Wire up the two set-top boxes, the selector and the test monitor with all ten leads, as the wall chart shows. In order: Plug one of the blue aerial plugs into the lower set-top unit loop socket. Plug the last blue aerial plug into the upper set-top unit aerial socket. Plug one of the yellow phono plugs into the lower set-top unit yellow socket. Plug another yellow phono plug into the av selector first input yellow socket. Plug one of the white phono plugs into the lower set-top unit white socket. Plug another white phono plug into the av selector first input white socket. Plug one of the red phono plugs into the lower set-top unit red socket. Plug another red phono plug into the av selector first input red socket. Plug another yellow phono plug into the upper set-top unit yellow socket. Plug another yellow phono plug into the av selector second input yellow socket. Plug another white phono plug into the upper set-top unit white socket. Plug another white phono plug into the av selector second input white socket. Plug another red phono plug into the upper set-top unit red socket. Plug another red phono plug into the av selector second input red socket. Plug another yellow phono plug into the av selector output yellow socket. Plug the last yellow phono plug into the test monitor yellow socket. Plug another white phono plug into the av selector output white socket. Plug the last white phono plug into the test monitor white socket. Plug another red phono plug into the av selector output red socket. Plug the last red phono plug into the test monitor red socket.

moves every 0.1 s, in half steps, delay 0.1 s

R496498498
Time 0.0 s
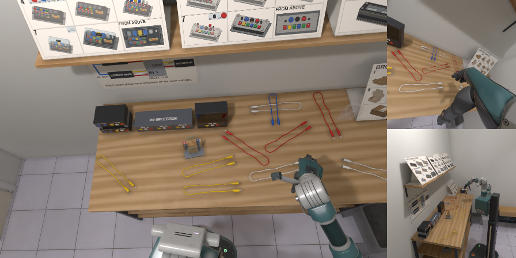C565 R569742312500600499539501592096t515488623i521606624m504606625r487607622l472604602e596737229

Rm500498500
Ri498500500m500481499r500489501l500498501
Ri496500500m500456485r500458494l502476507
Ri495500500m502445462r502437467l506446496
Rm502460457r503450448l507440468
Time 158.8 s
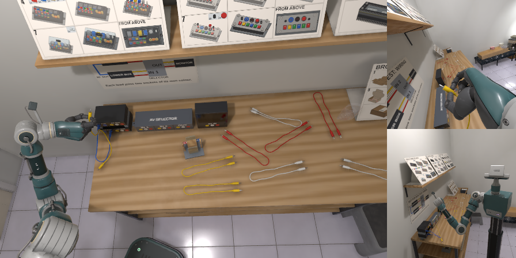C565 R379724366533562571591499459000t520535606i520556607m506545563r490543556l478542551e333756285

R482626492479478530500e508524452
R481626493479478530500e536538465
R482626492476476530500e555544475
R485624492474474528500e559542479
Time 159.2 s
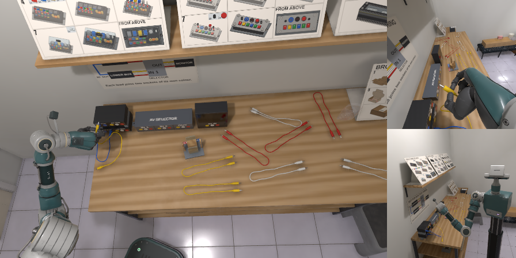C565 R374751365507577563595514472000t520535606i520556607m506545563r490543556l478542551e339764276

R485622492475474526500e559538479
R483620493476474524500e562534482
R485616495475474523500e555526486
R489610497476474521500e539516492
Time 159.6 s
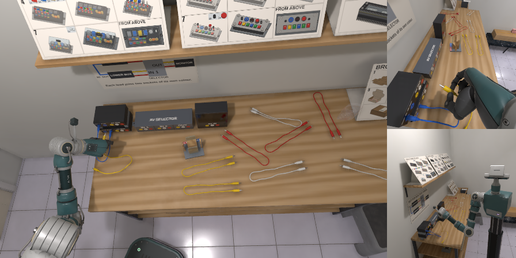C565 R370778364482586548595527487000t520535606i520556607m506545563r490543556l478542551e351771271

R491602502478476520500e526510499
R493596507481478517500
R497582508485482513500
R500566508490486509500
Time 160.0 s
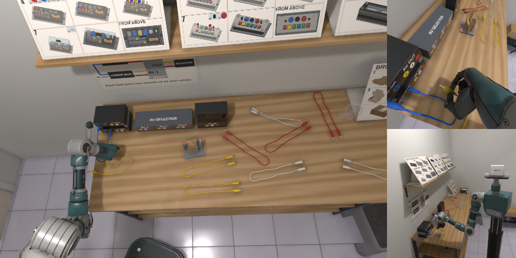C565 R367800365464588529592539498000t520535606i520556607m506545563r490543556l478542551e356773271

R501544507493490507500
R503530503494492505500
R501514501t501509496i501491495
Rt500505498i500494497
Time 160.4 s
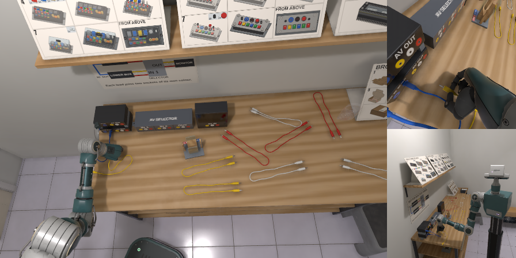C565 R367809366458588521590543502000t520535606i520556607m506545563r490543556l478542551e358773273

Rt500504499i499495498
Ri499495497
Rt500505498
hold
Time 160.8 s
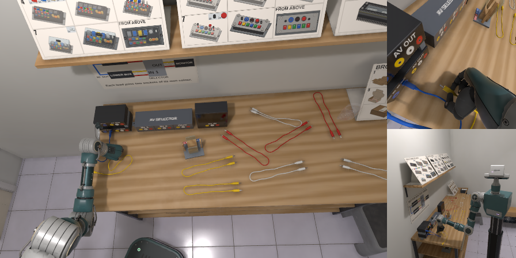C565 R367809366458588521590543502001t520534607i519556608m506545563r490543556l478542551e358773273

hold
hold
hold
R502502514501498499500
R504508531
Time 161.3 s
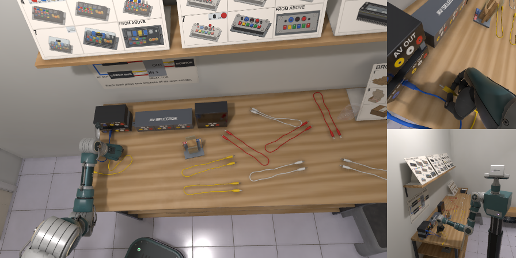C565 R367809366458588521590543502001t519534606i519556608m506545563r490543556l478542551e358773274

R505514547504496499500t500505498i501496498
R504516553504496499500
R504512550
R503508543503498500500t500506497i501494497
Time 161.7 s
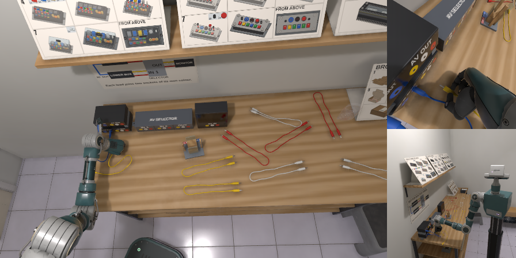C565 R367813377458588522591542505001t519534606i519556608m506545563r490543556l478542551e360771283

R501504531t500507496i501493496
R502500520t500504498i500496498
R501498510i501496498
hold
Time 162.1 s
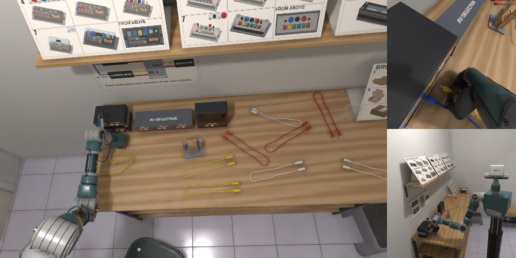C565 R368814384458588522591542506001t519534606i519556608m506545563r490543556l478542551e360770287

hold
hold
hold
hold
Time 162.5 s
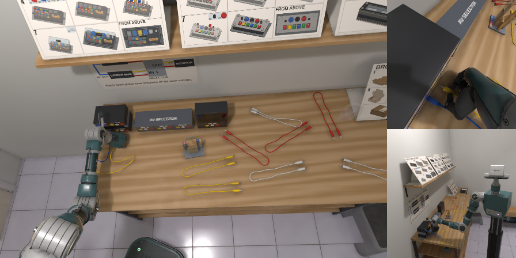C565 R368814384458588523591542506001t519534606i519556608m506545563r490543556l478542551e360769287

R500500500
R501500504501498501500
R501498507
R502498509
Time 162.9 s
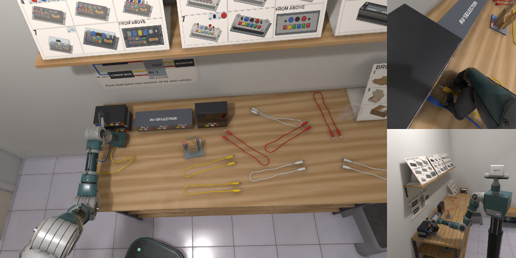C565 R368814385457587522590542507001t519534606i519556608m506545563r490543556l478542551e361769288

R500498508
R501498507
R501498507
R501496507
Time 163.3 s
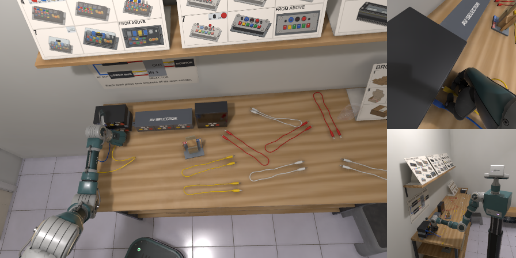C565 R367814387457587522590542507001t519534606i519556608m506545563r490543556l478542551e361768290

hold
Rt501505498i501495497
Rt501507497i501494496
Ri501493496
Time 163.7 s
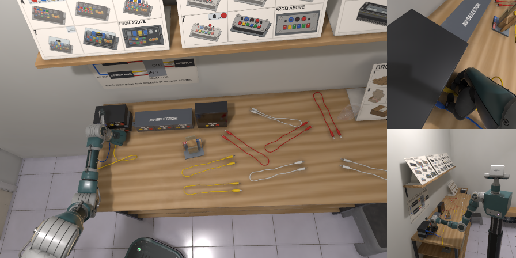C565 R367814388457587522590542507001t518534606i519556607m506545563r490543556l478542551e361768291

Rt501509496i501492496
Rt502510495i502491495
hold
Rt502510495i502490494
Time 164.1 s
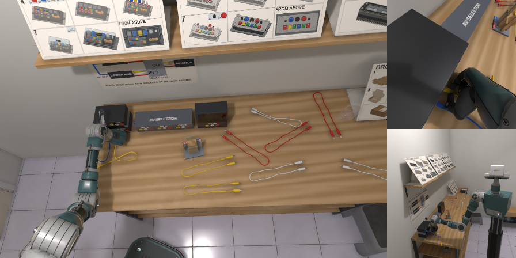C565 R367814388457587523590542507000t518535606i519556608m506545563r490543556l478542551e361768291

R498498504t503516491i503484490m500500501
R494498511t503520488i504481487
R492496515t503521487i504480486
R496496517i505480486
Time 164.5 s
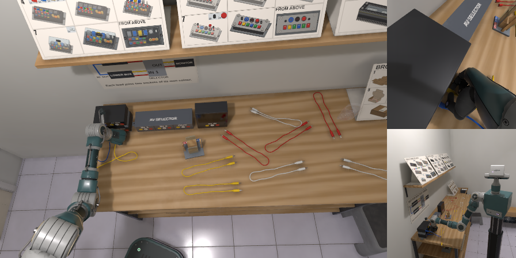C565 R367814389457588522590542507000t518536605i519556608m506545563r490543556l478542551e361767292

R499494517m500500499
R498494518
R498496518
hold
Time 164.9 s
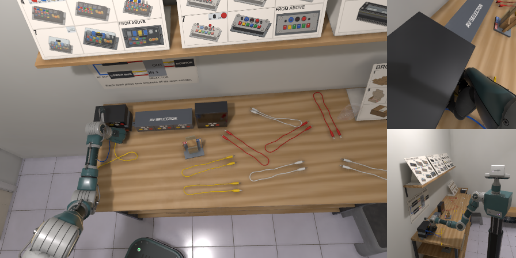C565 R367814391457588522590543507000t517536605i519556608m506545563r490543556l478542551e361766294

hold
R499498499t502514493i503486491
R501498489500500500500t501503498i501496498
R501500489t500499500i500501500
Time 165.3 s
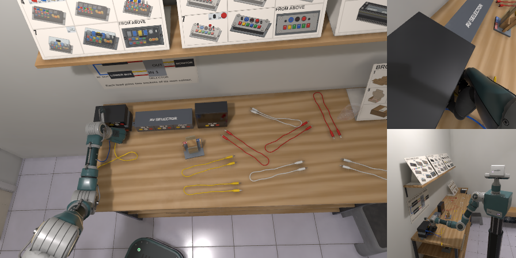C565 R367814390457587523590543507000t518536606i519556608m506545562r490543556l478542551e361767293

Rt499499500
Rt499498500i500501500
Rt499497501i500502500
Rt499493500i499508499m500499503r500499502l500499501
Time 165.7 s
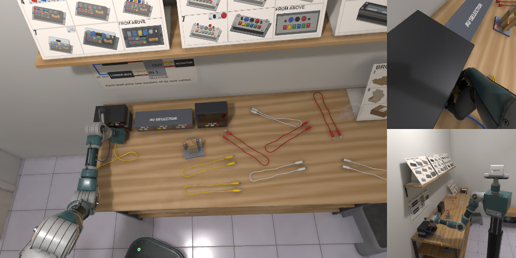C565 R367814390457588522590543507004t518533606i519559608m506545562r490543556l478542551e360767293

R502496496t499493500i498509499m500499507r501497503l500499504
R504490496t500497500i499505500m500499508r500498506l500499503e508502503
R507484493t500501500m500500506l501499505
R512474484i500499500m500500505r500500503l501499504
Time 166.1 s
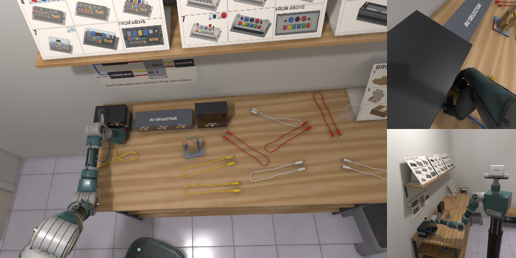C565 R367813389457588522590542507012t517528606i517566608m506543571r490540562l478540555e361768292

R513464472500502500500i500499500r500500502l500500503
R512458454500506500500r500500502l500500502
R510458440501508501500r500500502
R507466442501506501500r500500502
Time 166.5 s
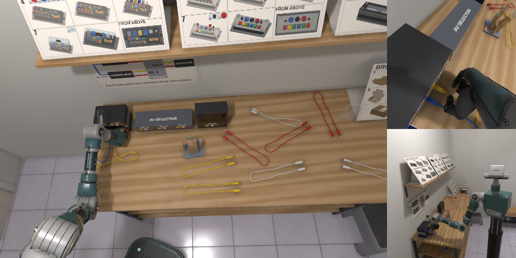C565 R370805380458587524590543504010t517529606i517565608m506543574r490540564l478540559e360770285

R507476456500506500500r500500502
R504488478l501499501
R502496490
Rm500500501
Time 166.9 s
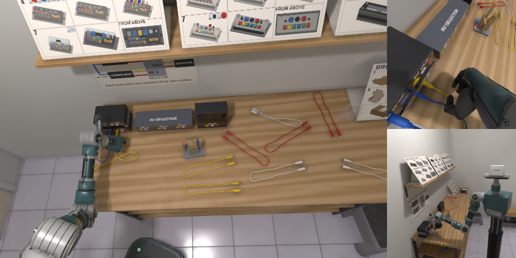C565 R370802374458587525590543501010t517529606i517565608m506543574r490540566l479539560e359771281

hold
R503496495500498500500t500497500i500503500
R514488477500490500500t499491502i499508500
R524480455500480500500t498489502i498513501
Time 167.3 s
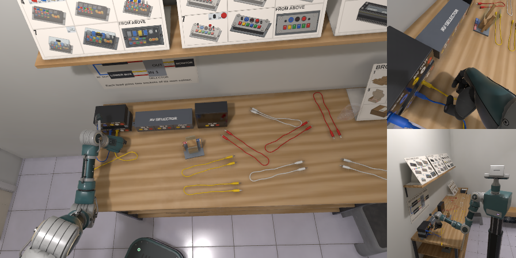C565 R371801373458587524590543504015t517526606i517569608m506543574r490540566l479539560e360772280

R535474437501472501500t497485508i498516509
R538472431501470501500t498485514i498517517e544520453
R531476442500476500500t500484514i500513514
R522482459500482500500t501488509
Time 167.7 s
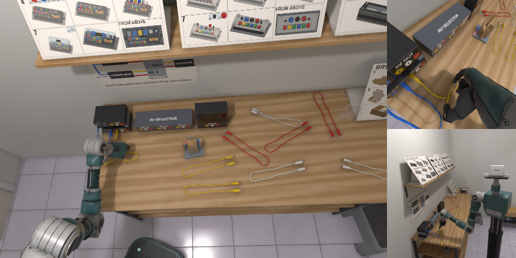C565 R378795360454588516588542521046t514506621i515591624m506543575r490540566l479539560e367776270

R510492478500490500500t502493504i500503502
hold
hold
Rt499500500
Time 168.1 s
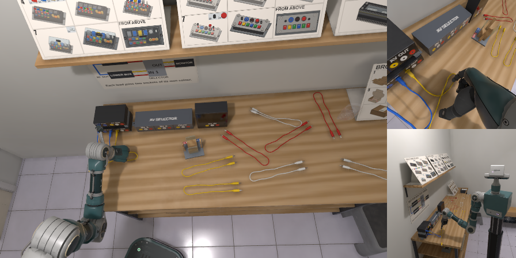C565 R379794357454588514587542525054t516500625i515594626m506543575r490540566l479539560e368776268

R501500499
R501512499
R500526497
R500540497
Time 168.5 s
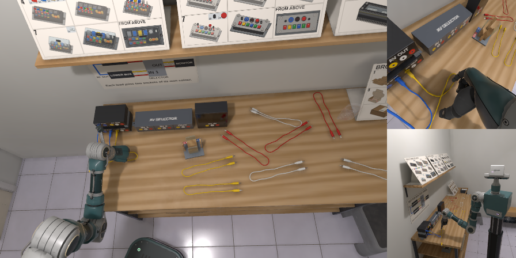C565 R379797357454588514587542525054t515500625i515594626m506543575r490540566l479539560e368777267

R500546497499500501500
R500540497
R500528497
R500518497
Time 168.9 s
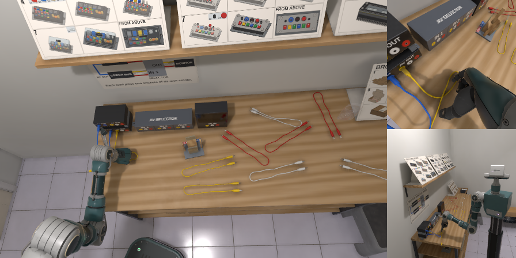C565 R379805357453587513587543525054t515500625i515594626m506543575r490540566l479539560e368777265

R500512497
hold
hold
hold
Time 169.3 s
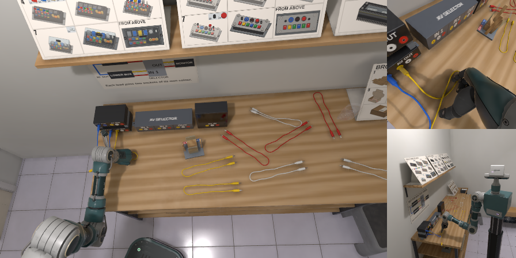C565 R379807357453587513587543525054t515500625i515594626m506543575r490540566l479539560e368777264

R502502496e510502499
R502506496e519504497
R502508496e523504496
R503508497e521502497
R503510497e517502498
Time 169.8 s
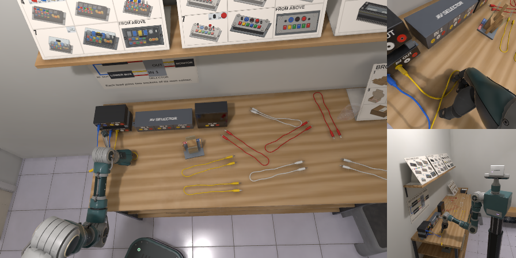C565 R379808357453587513587543525054t515500625i515594626m506543575r490540566l479539560e372778263

R500510497e510502499
R500508497
R500498497
Ri501501499
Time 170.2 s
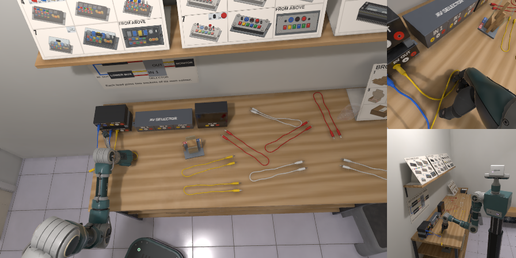C565 R379810357454587514587542525054t515500625i515593626m506543575r490540566l479539560e374778263

hold
hold
hold
hold
hold
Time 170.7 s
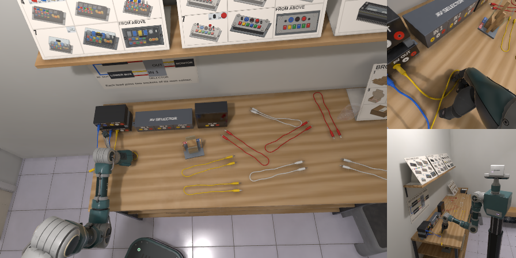C565 R379810357453587513587543525054t515500625i515594625m506543575r490540566l479539560e374778263

R505500493
R511502485
R523502474
R530502465
R532502461i499501500
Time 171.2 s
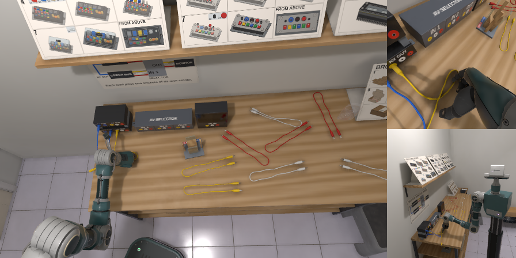C565 R382810354454588513587542525054t515500625i516593625m506543575r490540566l479539560e375778258

R532502461500502500500
R533502462i499502500
R533502462500500500500
R536502462i499503500
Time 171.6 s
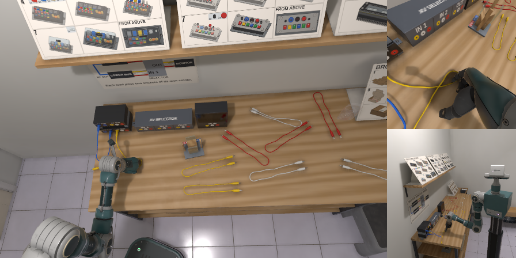C565 R389810346454588514587542525053t515500625i515592626m506543575r490540566l479539560e378778251

R536502462
R540502464i499504500
R542502465i498505499
R546502467i497507499
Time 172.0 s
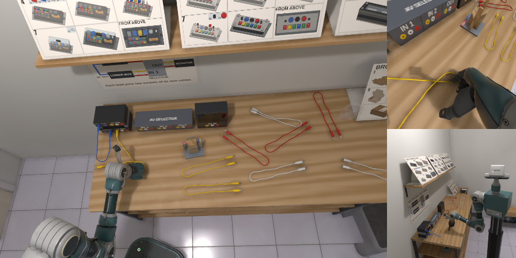C565 R396810339454588514587542526052t515500625i518589627m506543575r490540566l479539560e382778245

R547502466i495509498
R550504463i494511497
R550504463497504500500i494513497
R546504464i493515496
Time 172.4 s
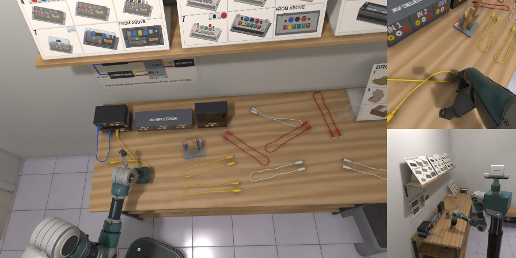C565 R404810334454587515587542527051t515500625i518588627m506543575r490540566l479539560e386777240

R538502471i496510497
R526504482
R516502488
R509502492i499504499
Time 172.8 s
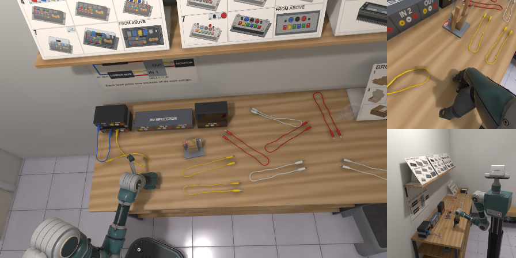C565 R412809329454588515587541525055t515500625i513596624m506543575r490540566l479539560e389776237

hold
Ri500502500
Ri501501500
R499498499500500500500
R499490499i501500500
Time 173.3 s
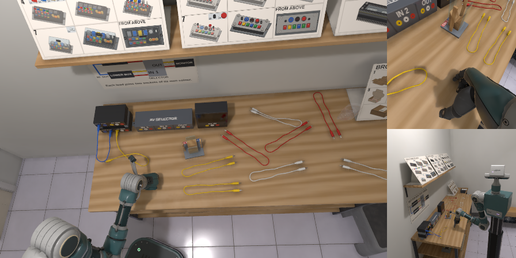C565 R413809328455588514588541525056t515500625i514598624m506543575r490540566l479539560e389776237

R497476500500500503500i501498501
R497460500i501497501
R497450500499500501500i501497501
R500456500
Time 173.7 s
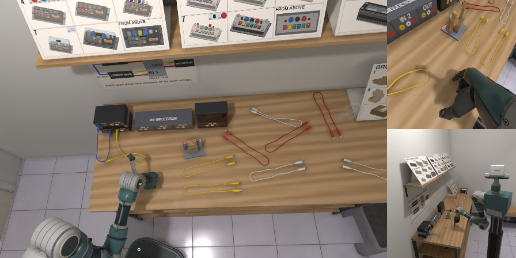C565 R412802328454587514587542525055t515500625i515595625m506543575r490540566l479539560e390776239

R500468500
R499482499
R499492499
hold
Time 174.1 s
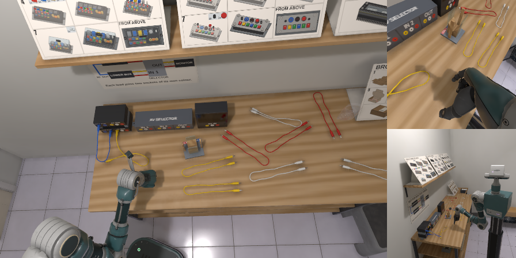C565 R413798328453587514587543525054t515500625i515594626m506543575r490540566l479539560e391777241

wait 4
R497500500
hold
hold
hold
R473496500501496499500e517496492
R445494504502492496500e535492485
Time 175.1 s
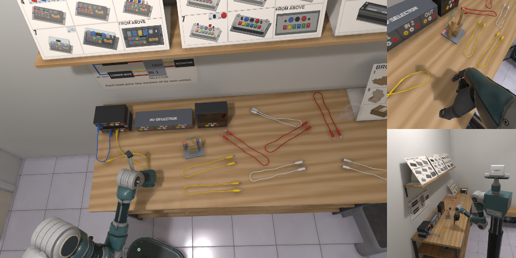C565 R412798329453587514587542525054t515500625i515594626m506543575r490540566l479539560e392776240

R413492505502488493500e550490490
R390488510502484493500e560490508
R378486510503482492500e566490532
R376486512503482492500e566492559
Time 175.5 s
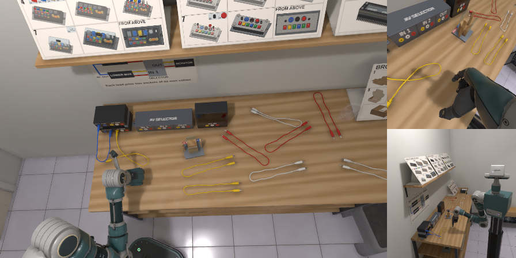C565 R392796331456589510586538534054t515500625i515594626m506543575r490540566l479539560e404774241

R376488512505482493500e559492584
R379488512505482493500e531496598
R379488512505482493500e484508593
R375486513505482493500e443514580
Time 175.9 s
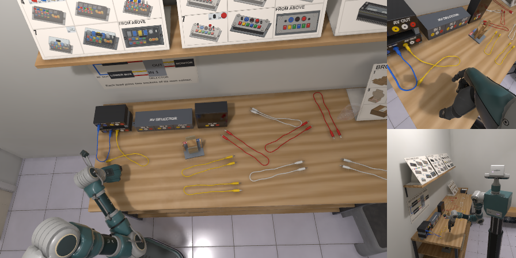C565 R366794333460591508583532546054t515500625i515594626m506543575r490540566l479539560e410774259

R373486512505482493500e425514572
R373486512505480493500e420508569
R376486512505482493500e417504563
R382486512506482495500e415498558
